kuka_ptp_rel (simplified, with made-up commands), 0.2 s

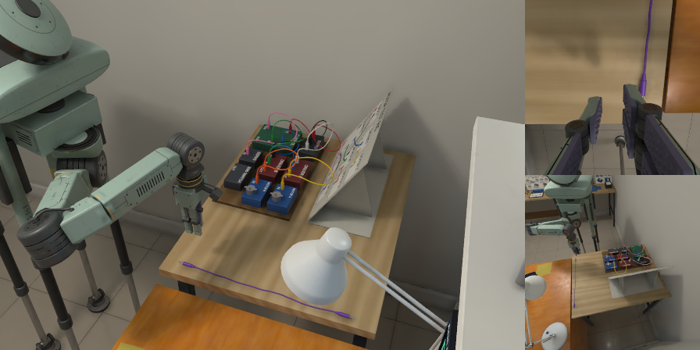R joints 56 101 -69 131 -69 97 68, 553 74 117, 2 1 -100, 20 -98 -1, 21. Torso joints 581. Base. Camera 1243 -664 1059, -43 66 -61, 84 54 0

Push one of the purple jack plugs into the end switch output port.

PTP_REL {A1 5.37, A2 -1.29, A3 -5.05, A4 0.86, A5 -3.81, A6 -2.50, A7 -5.82}
SET_torso({t1 2.7})
